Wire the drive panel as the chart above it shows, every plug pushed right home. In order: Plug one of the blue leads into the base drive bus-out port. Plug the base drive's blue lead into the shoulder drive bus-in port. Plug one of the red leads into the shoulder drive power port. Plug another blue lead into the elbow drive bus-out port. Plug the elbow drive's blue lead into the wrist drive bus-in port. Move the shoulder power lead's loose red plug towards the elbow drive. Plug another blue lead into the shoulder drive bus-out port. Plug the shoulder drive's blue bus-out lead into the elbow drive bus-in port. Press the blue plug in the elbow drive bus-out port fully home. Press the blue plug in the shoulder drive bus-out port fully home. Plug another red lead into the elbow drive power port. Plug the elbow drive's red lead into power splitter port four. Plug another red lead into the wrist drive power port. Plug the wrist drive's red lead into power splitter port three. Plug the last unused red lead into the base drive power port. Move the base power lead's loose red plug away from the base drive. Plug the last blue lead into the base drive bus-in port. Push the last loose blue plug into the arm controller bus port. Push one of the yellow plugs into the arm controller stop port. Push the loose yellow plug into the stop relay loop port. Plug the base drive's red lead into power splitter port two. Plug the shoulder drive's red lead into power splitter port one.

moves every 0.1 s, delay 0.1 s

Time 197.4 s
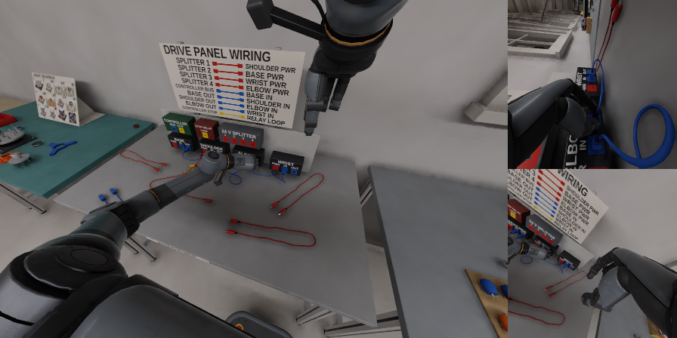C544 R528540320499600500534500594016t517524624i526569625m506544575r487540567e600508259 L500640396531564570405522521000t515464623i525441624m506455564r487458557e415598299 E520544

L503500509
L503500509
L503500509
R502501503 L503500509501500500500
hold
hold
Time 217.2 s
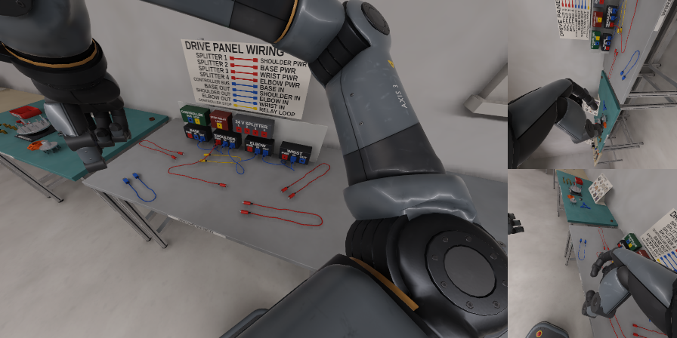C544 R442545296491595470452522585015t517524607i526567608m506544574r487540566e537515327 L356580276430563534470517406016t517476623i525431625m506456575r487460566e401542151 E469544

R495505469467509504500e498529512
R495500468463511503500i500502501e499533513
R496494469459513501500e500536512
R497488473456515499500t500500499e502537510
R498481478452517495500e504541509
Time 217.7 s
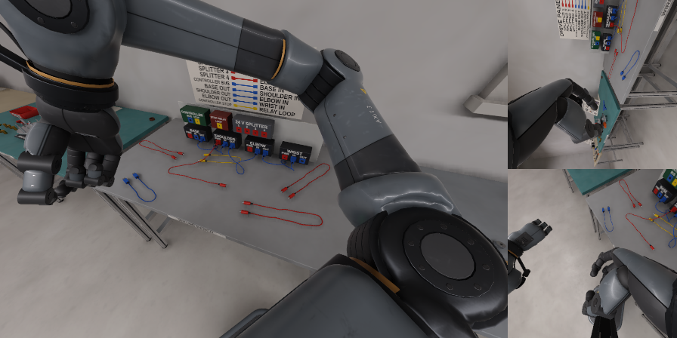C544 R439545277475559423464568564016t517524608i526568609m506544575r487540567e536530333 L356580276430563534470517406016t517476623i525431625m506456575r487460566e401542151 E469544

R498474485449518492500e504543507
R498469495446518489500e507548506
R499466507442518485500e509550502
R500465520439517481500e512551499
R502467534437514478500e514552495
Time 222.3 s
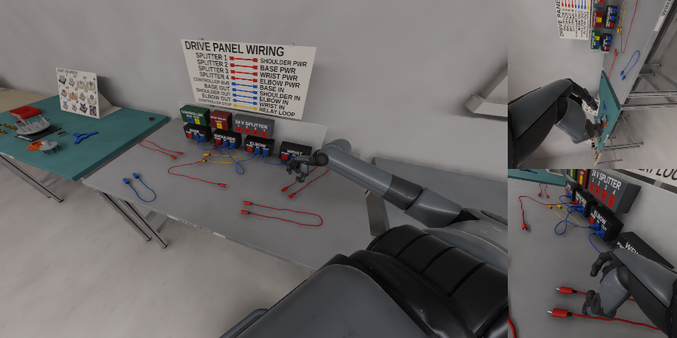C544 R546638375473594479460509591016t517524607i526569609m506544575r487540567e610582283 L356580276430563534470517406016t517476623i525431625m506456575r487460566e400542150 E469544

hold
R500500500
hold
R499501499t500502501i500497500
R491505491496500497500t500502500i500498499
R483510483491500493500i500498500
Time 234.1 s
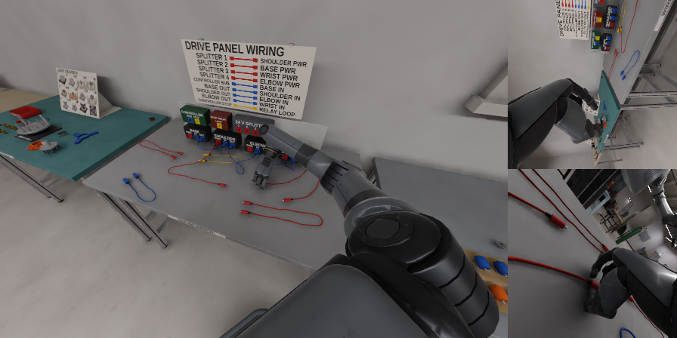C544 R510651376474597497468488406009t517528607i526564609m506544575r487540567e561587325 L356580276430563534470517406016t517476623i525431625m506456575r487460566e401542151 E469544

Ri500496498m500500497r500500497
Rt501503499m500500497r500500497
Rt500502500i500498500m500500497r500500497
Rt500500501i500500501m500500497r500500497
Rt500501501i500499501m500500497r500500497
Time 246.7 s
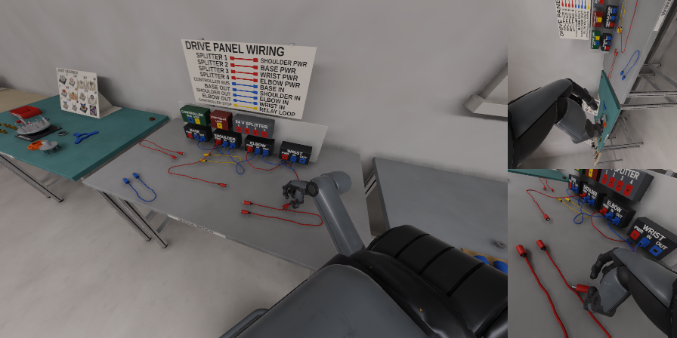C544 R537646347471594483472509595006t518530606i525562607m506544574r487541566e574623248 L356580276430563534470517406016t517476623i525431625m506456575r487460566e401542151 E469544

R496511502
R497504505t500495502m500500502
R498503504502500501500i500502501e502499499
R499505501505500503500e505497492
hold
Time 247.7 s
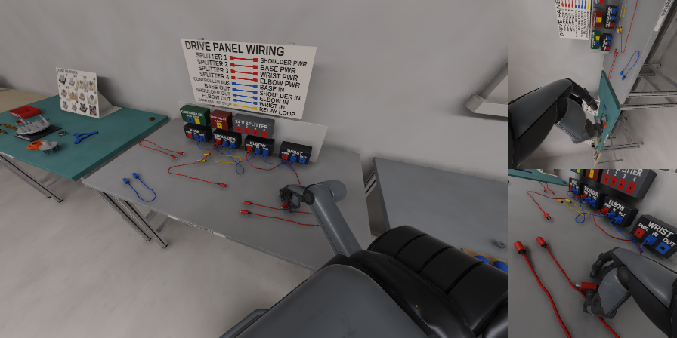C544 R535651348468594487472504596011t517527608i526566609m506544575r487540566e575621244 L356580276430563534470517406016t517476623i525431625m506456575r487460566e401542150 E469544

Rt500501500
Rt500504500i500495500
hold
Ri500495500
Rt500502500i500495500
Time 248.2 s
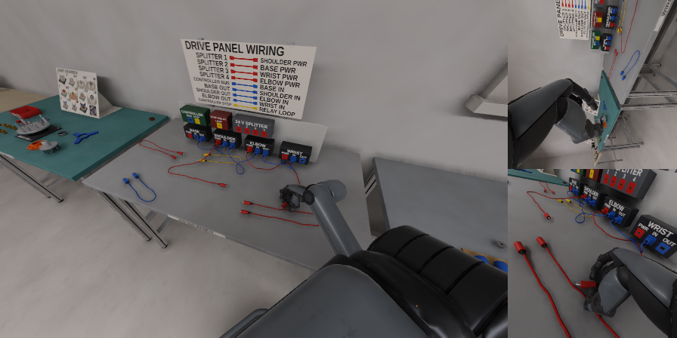C544 R535651348468594487472504596005t518531608i525561609m506544575r487540566e575621245 L356580276430563534470517406016t517476623i525431625m506456575r487460566e401542151 E469544

Rt500502500i500495500
Rt500502500i500495500
Rt500500499i500499499
Rt500502498i500498498m500500498r500500498
Rt501505497i500496497m500500497r500500497
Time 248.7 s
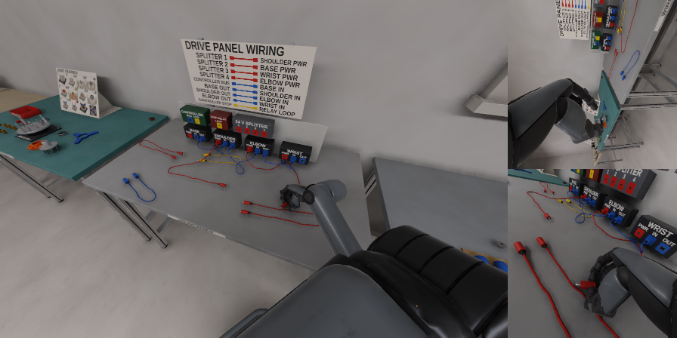C544 R535651348468594487472504596003t517531608i525557609m506544575r487540566e575621245 L356580276430563534470517406016t517476623i525431625m506456575r487460566e401542151 E469544

Rm500500497r500500497
Ri500495498m500500497r500500497
Rt501503499i500497499m500500497r500500497
Rm500500497r500500497
Rt500502499m500500497r500501498
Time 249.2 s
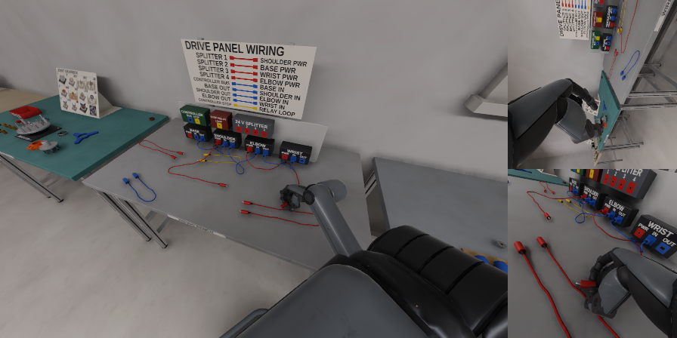C544 R535651348468594487472504596002t518532607i525556609m506544570r487540561e575621245 L356580276430563534470517406016t517476623i525431625m506456575r487460566e401542151 E469544

Rt500503499
R500499500
R500497500m500500499
R500489500500505500500t501504499r500500499e503498499
R500479501500512500500m500500499e505496497
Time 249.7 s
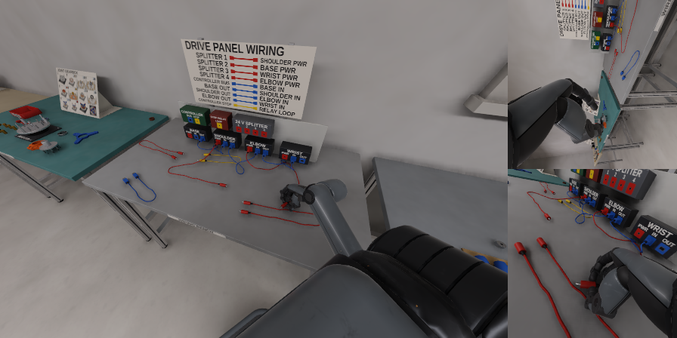C544 R535650348467594487473504596002t517532607i525556609m506544567r487541560e575621245 L356580276430563534470517406016t517476623i525431625m506456575r487460566e401542151 E469544

R500477504500522500500i500496498e499499496
R498480508500530500500t501505498m500500499r500501499e496502499
R496486513500535501500i500495497m500501498e493504505
R496491516500536501500t501506498i500494497r500501498e490506512
R495497517500536500500t501507497m500501498e485508518
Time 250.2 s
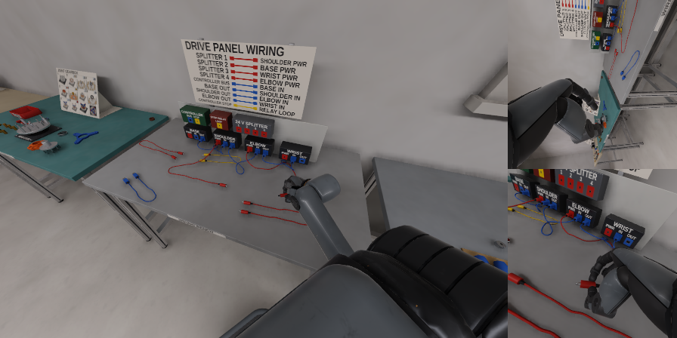C544 R534641353465594504522504598002t517532608i525556609m506545565r487542558e574622245 L356580276430563534470517406016t517476623i525431625m506456575r487460566e401542151 E469544

R495500518500536500500t501508497i499493496e483509524
R495502518500536500500e484508531
R495505518500536500500t501509497i499492496e483507535
R495511515500536500500e481505534
R495518511500536500500e477504529
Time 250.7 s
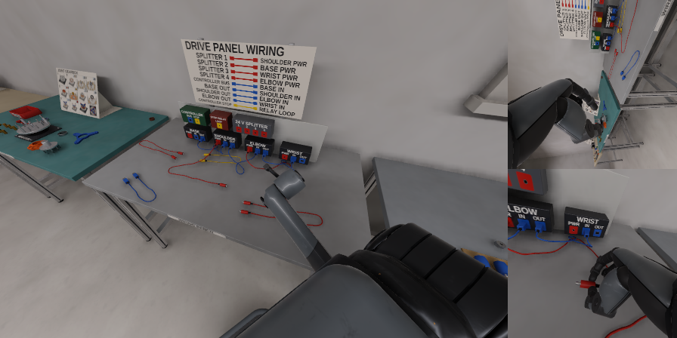C544 R532641363475594525578504563002t517533608i525556609m506545564r486543557e566626258 L356580276430563534470517406016t517476623i525431625m506456575r487460566e401542151 E469544

R489521511500528500500e480502529
R482520515500517500500e481500528
R480514517500508500500
R482508515t502507497 L500500500
R488503509t501503498i500497498
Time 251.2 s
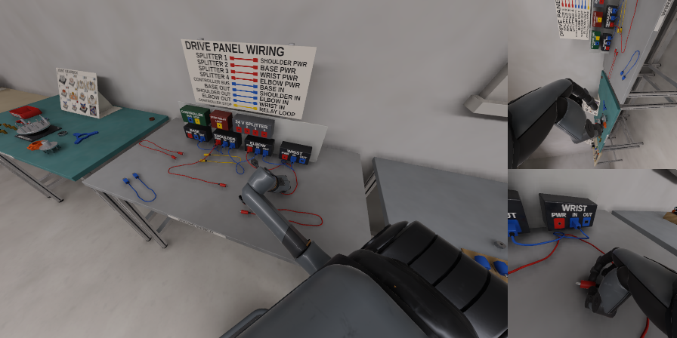C544 R525651370486594532595503530002t517533608i525556609m506545564r486543557e555627272 L356580276430563534470517406016t517476623i525431625m506456575r487460566e401542150 E469544

Rt500499500i500501500
hold
Rt500498500i500502500
R500500500t500497500i500503500
Rt500496500i501506500m500499502r500499501
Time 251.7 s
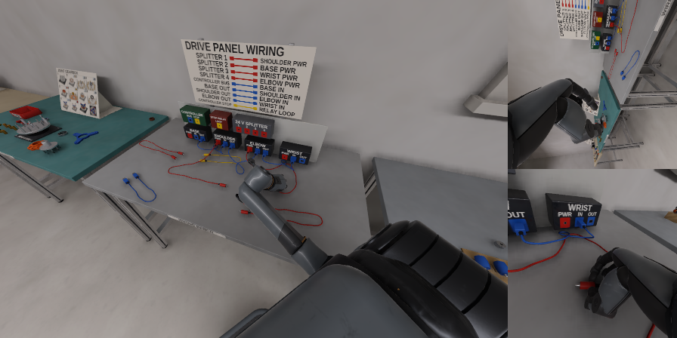C544 R523651372486594532595503531004t517531608i525558609m506545564r486543557e552627275 L356580276430563534470517406016t517476623i525431625m506456575r487460566e401542151 E469544

Ri500506500m500499505r500499505
Rt500499500m500500506r500499505
Rm500500506r500499506
Rm500500505r500499505
R500499500t500496500i500504500m500499504r500499504
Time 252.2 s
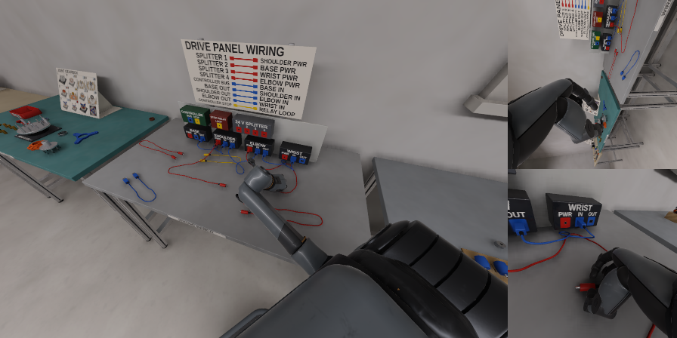C544 R523651372486594532595503531010t517528608i526564609m506544571r487541563e552627275 L356580276430563534470517406016t517476623i525431625m506456575r487460566e401542151 E469544

R500497500
R500491500m500500502r500500501
R501483500
R501478500
R500476500
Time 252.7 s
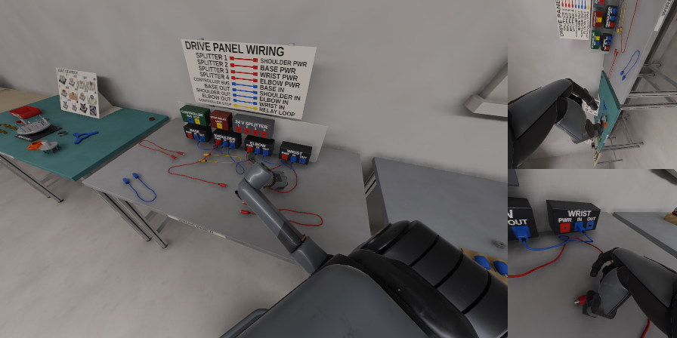C544 R523646372486594532595504531015t517524608i526568609m506544575r487540566e552627276 L356580276430563534470517406016t517476623i525431625m506456575r487460566e401542151 E469544

R500482500
hold
hold
hold
hold
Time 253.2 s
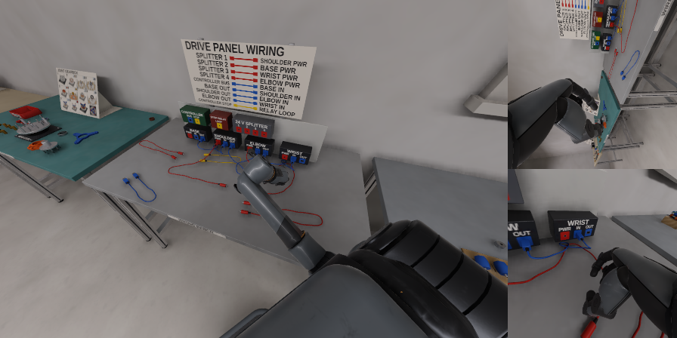C544 R523640372486594532595504531015t517524608i526568609m506544575r487540566e551626277 L356580276430563534470517406016t517476623i525431625m506456575r487460566e401542151 E469544

hold
R500495501496486497500e515498504
R500491502493471494500e527495506
R500490501492465492500e531494505
R499492500493464492500e529493505
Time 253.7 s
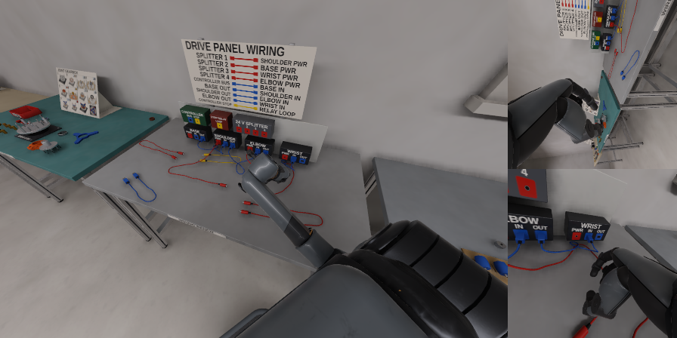C544 R523638372484596522583501555015t517524608i526568609m506544575r487540566e557625279 L356580276430563534470517406016t517476623i525431625m506456575r487460566e401542151 E469544

R497493500495465491500e529492505
R496493499496465490500e529490505
R496494498497465490500e528488504
R496495497498465490500e528487503
R495496497500465490500e528486503
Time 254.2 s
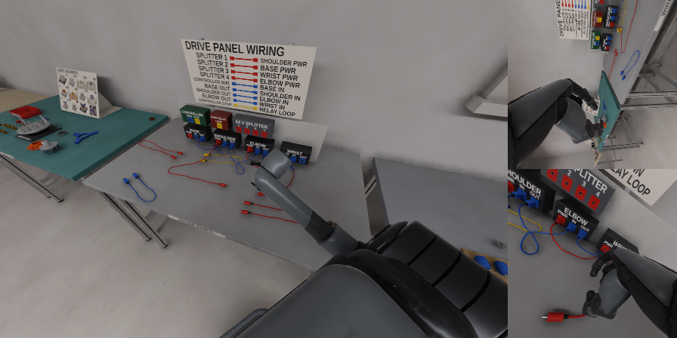C544 R521635371494600505532497595015t517524608i526568609m506544575r487540566e572620282 L356580276430563534470517406016t517476623i525431625m506456575r487460566e401542151 E469544

R495497496501465490500e528485502
R494498495503465490500e528483501
R495498495504465490500
R495499495505465491500
R496500494506465492500
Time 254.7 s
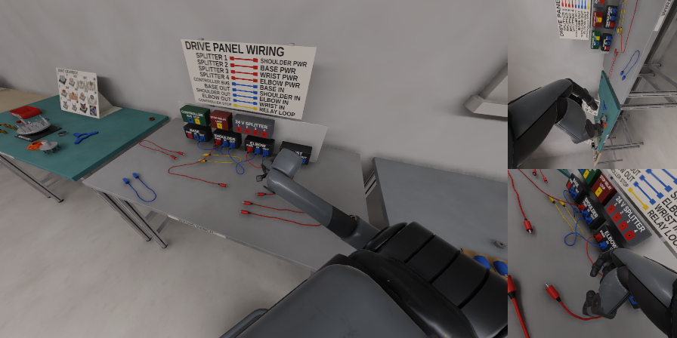C544 R519633369509599510466494594015t517524608i526568609m506544575r487540566e587611283 L356580276430563534470517406016t517476623i525431625m506456575r487460566e401542151 E469544

R496500494507465493500
R496500494508465494500
R497500494509465496500
R497501495509465497500
R498501495510465498500
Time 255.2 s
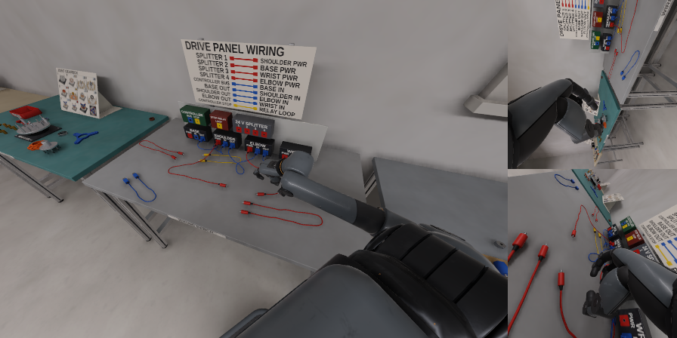C544 R517633366508595531415490552015t517524608i526568609m506544575r487540566e601598283 L356580276430563534470517406016t517476623i525431625m506456575r487460566e401542151 E469544

R498501495510466499500
R499502495509467500500
R500502496509469501500e510449518
R501502498508472502500e503463516
R500502499507474503500e498497506
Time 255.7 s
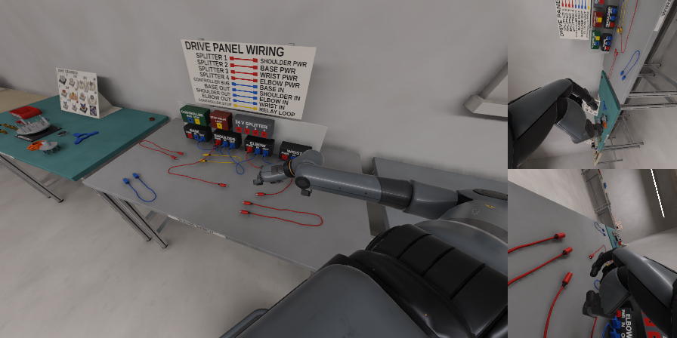C544 R515633364485588546401487491015t517524608i526568609m506544575r487540566e610574289 L356580276430563534470517406016t517476623i525431625m506456575r487460566e401542151 E469544

R499500499507474503500e494525498
R499501498507470505500
R499502498507467506500
R498503498507465507500
R497503499506464508500
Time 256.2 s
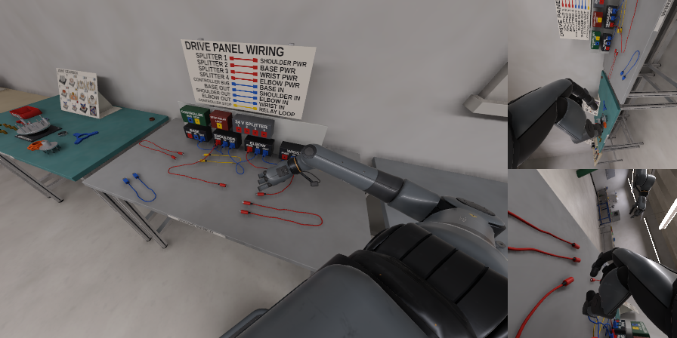C544 R513634363453578541422484440015t517524608i526568609m506544575r487540566e606583291 L356580276430563534470517406016t517476623i525431625m506456575r487460566e400542151 E469544

R496504499505464509500
R497506499504465509500
R497509500502468508500
R497511500501472507500e468503531
R498508500500483504500e480498521
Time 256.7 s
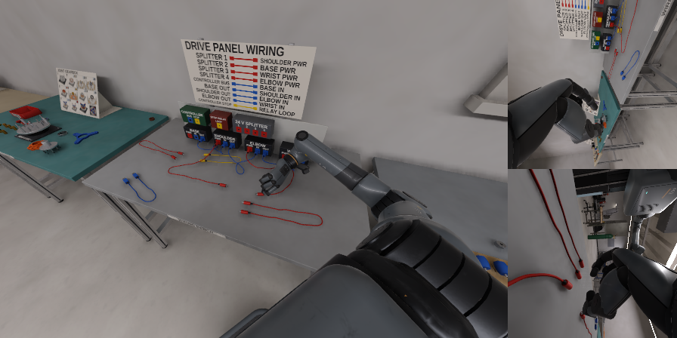C544 R510636361424565507475482405015t517524608i526568609m506544575r487540566e591593304 L356580276430563534470517406016t517476623i525431625m506456575r487460566e400542151 E469544

hold
R501501499500499499500
hold
hold
hold
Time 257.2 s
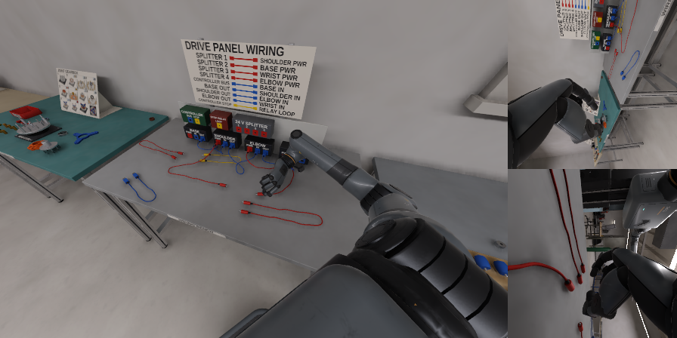C544 R510637361422563500486482403015t517524608i526568609m506544575r487540566e585593309 L356580276430563534470517406016t517476623i525431625m506456575r487460566e400542151 E469544

hold
R500500501
hold
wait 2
R499510500500499500500t501501499i500498499
R499520500t501504499i500496499m500500498r500500499
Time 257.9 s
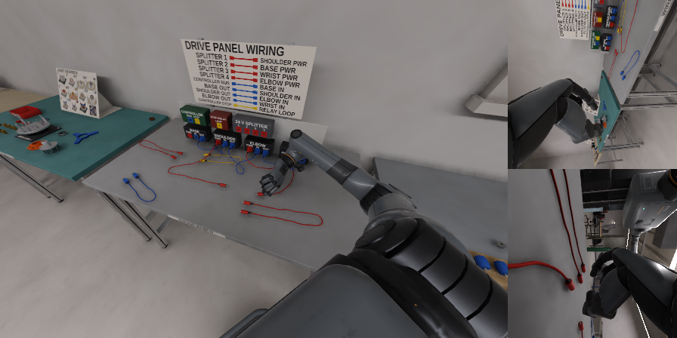C544 R510637361423563500485482403015t517524608i526568609m506544575r487540566e585593309 L356580276430563534470517406016t517476623i525431625m506456575r487460566e401542151 E469544

R499523500500499500500t500501499i500499499m500499500r500500501
R500521500t500503499i500498499m500500499r500500499
R500517500t500499500i500499500m500500501r500500501
R500513500t500501500i500497500m500500499r500500499
R500507500t500500501i500501501m500500501r500500501
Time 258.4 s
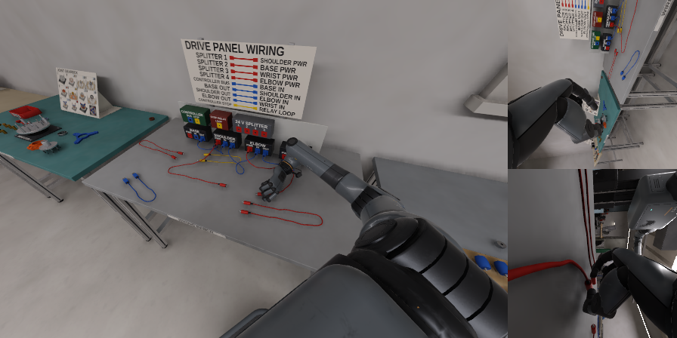C544 R510648361422563498487481403011t517527607i526565608m506544574r487540566e581597309 L356580276430563534470517406016t517476623i525431625m506456575r487460566e401542150 E469544

hold
Rt500499501i500502501
Rt500502501i500498501
Rt500504501i499496501
Rt500504500
Rt500503499i499495500
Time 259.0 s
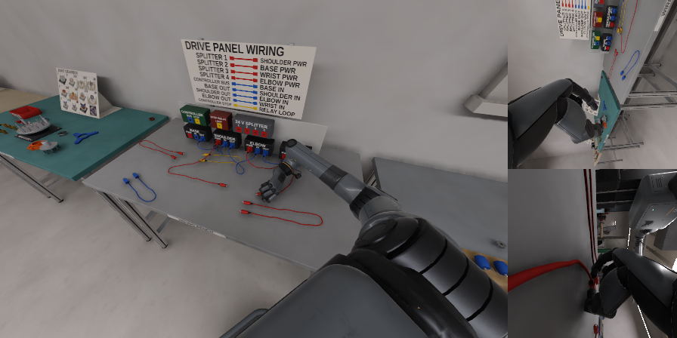C544 R509649361422563499487482403008t517529608i525563609m506544575r487540567e580597310 L356580276430563534470517406016t517476623i525431625m506456575r487460566e401542151 E469544

Ri499495500
Rt500502500
Rt500502500i499495500
Rt500499500i500499500
Rt501501499i500498499m500500498r500500498
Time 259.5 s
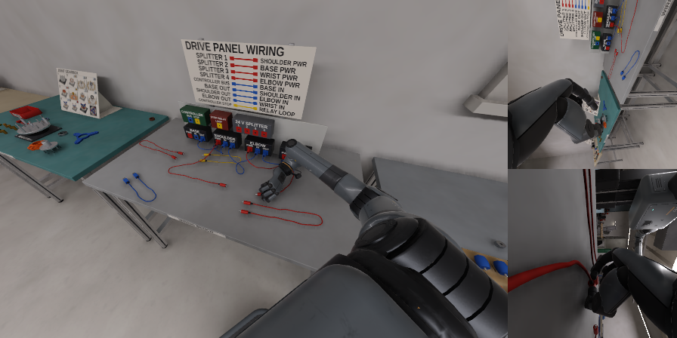C544 R509649361422563499487482403002t517532608i525559609m506544575r487540567e580597310 L356580276430563534470518406016t517476623i525431625m506456575r487460566e401542151 E469544

Rt501504498i500496498m500500497r500500497
Rm500500497r500500497
Rt501504498i500495498m500500497r500500497
Rm500500497r500500497
Rm500500497r500500497
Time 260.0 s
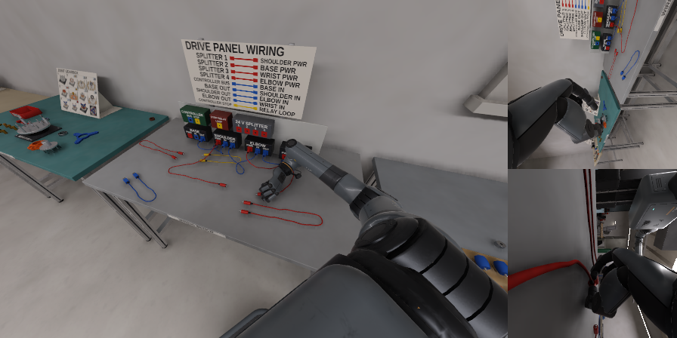C544 R509649361422563499487482403001t517533607i525558608m506544571r487540563e580597310 L356580276430563534470518406016t517476623i525431625m506456575r487460566e401542151 E469544

Rm500500497r500500497
Rt501505499i500493498m500500497r500500497
R501500501t501510496i499489495m500500497r500501498
R501496501t502513495i499486493m500500497r500501498
R500485502t502513494
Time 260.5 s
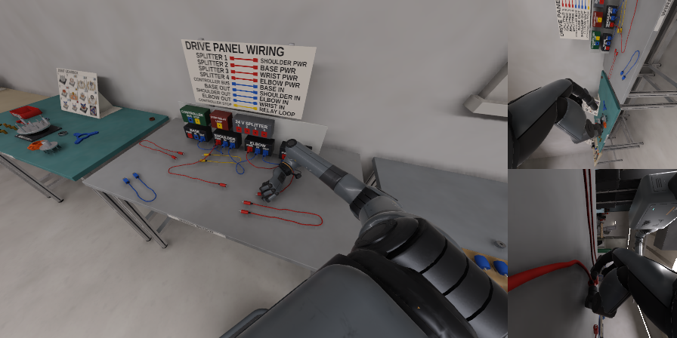C544 R510649361423563499487482403001t517534607i525558609m506544567r487541559e580597310 L356580276430563534470517406016t517476623i525431625m506456575r487460566e401542151 E469544

R500474503500502500500t502511496i499489494m500501498r500501498
R500466508500513500500t502506497i500493496e522487492
R499464512499525500500t502507497r500501499e531487483
R499468517499531501500t502509497i499491495e532489477
R499475521499534502500t502510496i499490494e528492476
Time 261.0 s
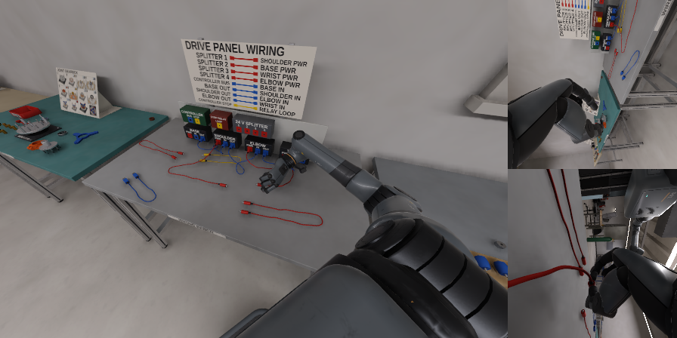C544 R509636365424564513469482407001t516533607i525557609m506545564r486542556e589592306 L356580276430563534470517406016t517476623i525431625m506456575r487460566e401542151 E469544

R498481523499535501500t503512495i499488493e525492477
R497485524499535501500t503513494i499487492e522490479
R496486524500535501500t503515493i499486491
R497488523500534501500
R497491516500525502500
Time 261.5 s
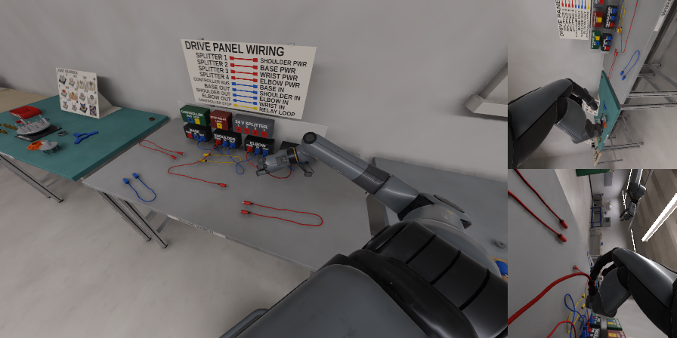C544 R509626379446565554420480444001t516534607i525557609m506545564r486543556e601587296 L356580276430563534470517406016t517476623i525431625m506456575r487460566e401542151 E469544

R498494510501516502500t504514493i499485490
R499496507501512501500e506477505
R499496507500511500500t504512494i499487492
R498496507500510500500t503511495i499489493
R494496505501507501500t502506497i499492495m500500499e499506499
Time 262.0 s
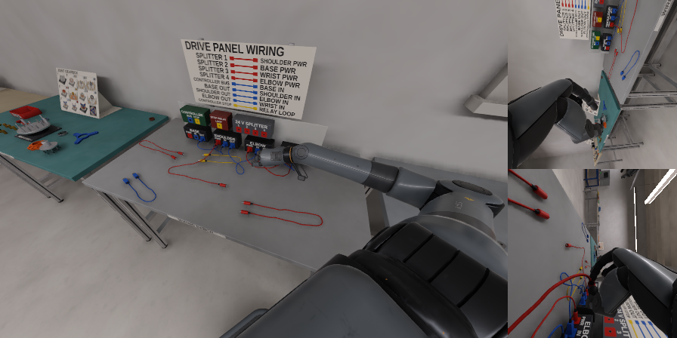C544 R509623385466564568406479473001t516534607i525557609m506545564r486543556e606574297 L356580276430563534470517406016t517476623i525431625m506456575r487460566e400542151 E469544

R496495506501509501500t502508497i499491495e492553482
R501495512500516501500t502507497i499492495e482571476
R502492517500520500500t502509496i499491494e472566480
R499491518501521500500t503510495i499489493e463559486
R497490523501525501500t503512495i499488493
